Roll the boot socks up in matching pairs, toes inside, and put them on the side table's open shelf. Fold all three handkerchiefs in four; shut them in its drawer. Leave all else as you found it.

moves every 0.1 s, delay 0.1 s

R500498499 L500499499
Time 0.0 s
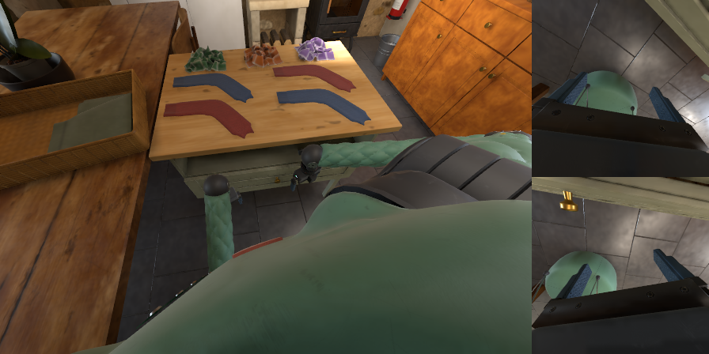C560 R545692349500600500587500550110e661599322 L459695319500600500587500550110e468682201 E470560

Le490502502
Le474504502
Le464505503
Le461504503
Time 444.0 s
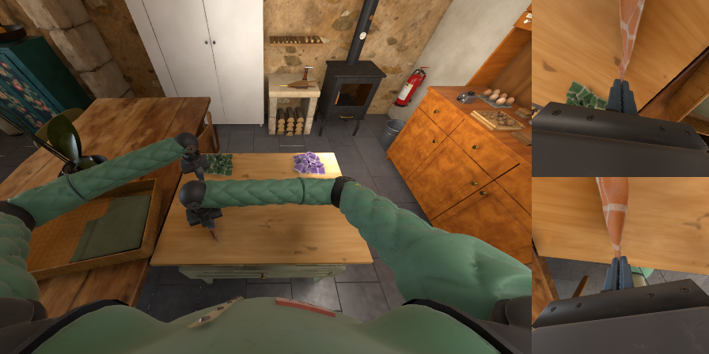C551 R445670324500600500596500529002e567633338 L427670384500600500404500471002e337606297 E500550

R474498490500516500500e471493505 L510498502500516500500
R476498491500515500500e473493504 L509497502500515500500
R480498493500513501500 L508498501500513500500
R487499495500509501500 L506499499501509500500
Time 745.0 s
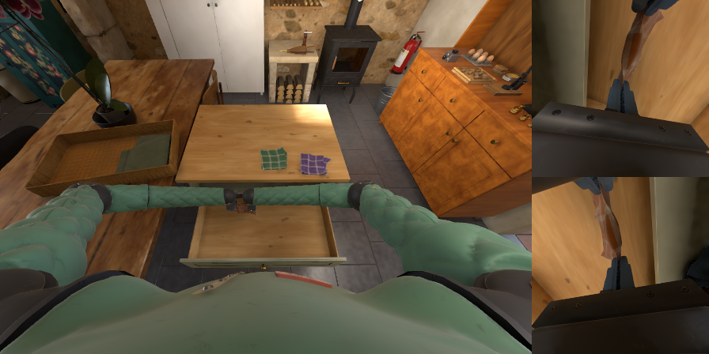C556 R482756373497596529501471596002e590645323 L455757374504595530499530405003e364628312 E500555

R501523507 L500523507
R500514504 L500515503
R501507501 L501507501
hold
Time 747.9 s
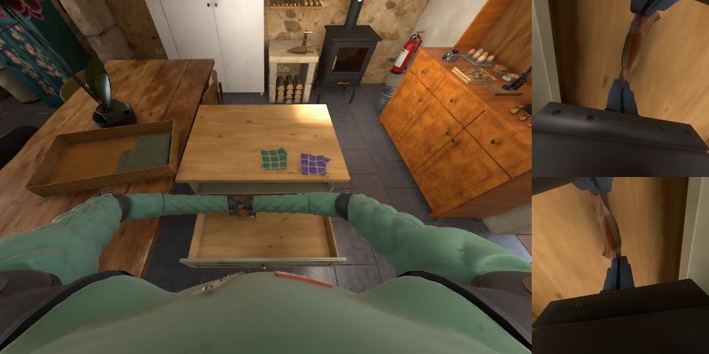C556 R482776373497595532501468595002e581653316 L456777373504595532499532405003e374639308 E500555

R501515482502500500500e493508492 L501515482502500500500
R501515482502500500500e493508492 L501513483
R501514483502500500500e493509490 L500514482502500500500
R500514483502500500500e492509488 L500513483502500500500
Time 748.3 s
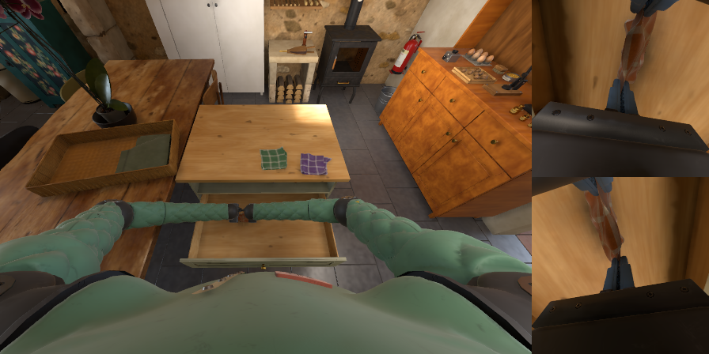C556 R482782366497594534501466594002e580656314 L456783367504594533499533406003e374643305 E500555

R500514482503500500500e492509488 L500515481502500500500
R500514482 L500514483503500500500
R500514483502500500500 L500514482503500500500
R500514482502500501500 L501514483
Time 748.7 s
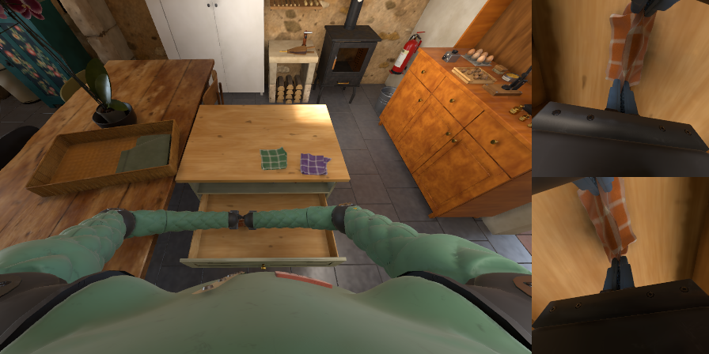C556 R482789359497593537501463593002e578661307 L455791359504593537499537407003e375649297 E500555

R501514482503500501500 L501514482502500501500e508511491
R501514482503500500500 L501514482503500501500e508511490
R500513482 L501513482
R500513482502500500500 L500513481502500500500
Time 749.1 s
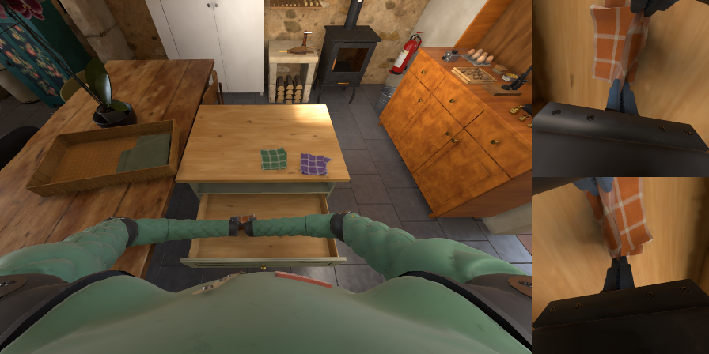C555 R481796351497592540501460592002e576665302 L455797352504592540499540408003e377654292 E500555

R500514481 L500513481
R501512482502500500500 L500513482502500500500
R501510483 L500511484
R500509485 L500509485
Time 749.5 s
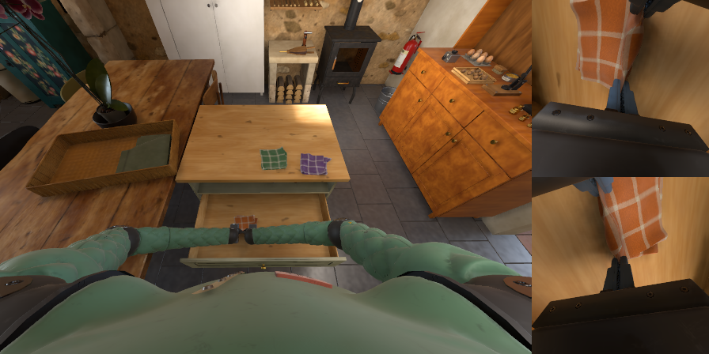C555 R482801345497591542501458591002e574668298 L455802346504591542499542409003e379657288 E500555

R500505491 L501504491
R501503494 L501503493
R501501497
hold
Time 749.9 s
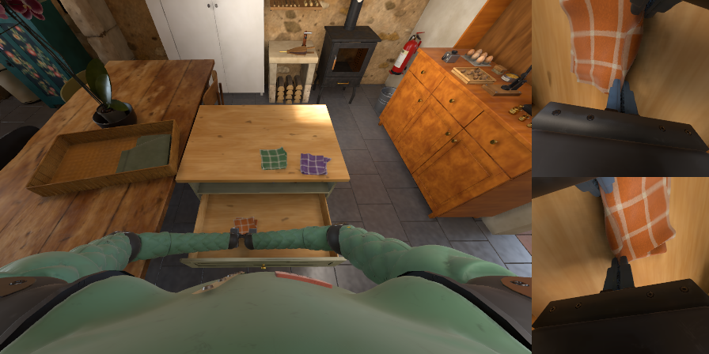C555 R481805340497591542501458591002e573670295 L455806341504591542499542409003e380659285 E500555

L500498500
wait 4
L500499500
hold
hold
hold
R500498501501500500511 L500498501500500500510
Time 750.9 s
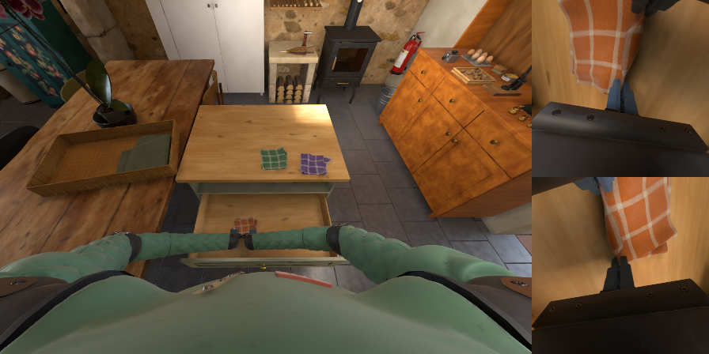C555 R481805340497591542501458591002e573670294 L455806341504591542499542409003e380659284 E500555

R500497502501500500524 L500498502500500500523
R501497502500500500500 L501498502
R501497502 L501497502
hold
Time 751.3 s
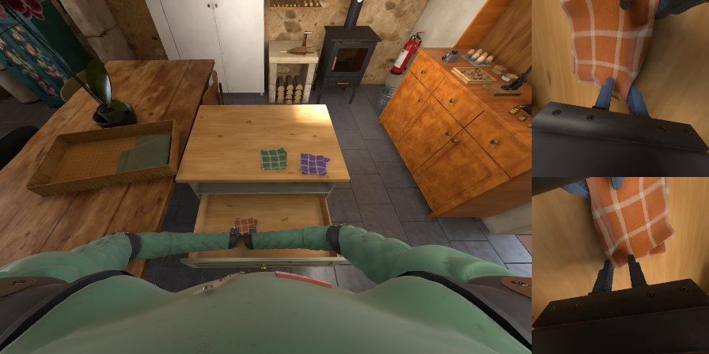C555 R482804341497590543501457591026e573669295 L455805342504591542499542409026e380659285 E500555

R500498500
R501496499e498498504 L500496498
R501493497 L500493497
R501490495 L500490495
